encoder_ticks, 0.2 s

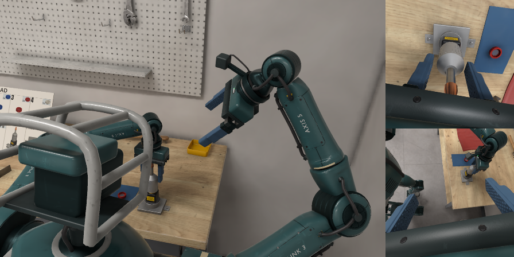R joints 123 48 -55 92 -46 100 -29, 321 -155 490, 15 67 -73, 94 12 31, 110. L joints 98 18 -89 73 -84 96 -128, 535 76 136, 0 0 -100, 5 100 0, 51. Torso joints 390. Base. Camera -321 -284 811, 86 22 -46, 27 -96 4
3449,2600,1424,3098,1528,3189,1713,110,3167,2258,1039,2878,1097,3140,591,51,390,0,0,2048

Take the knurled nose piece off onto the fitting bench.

3449,2600,1424,3098,1528,3189,1713,110,3162,2258,1048,2876,1091,3146,364,51,391,0,0,2048
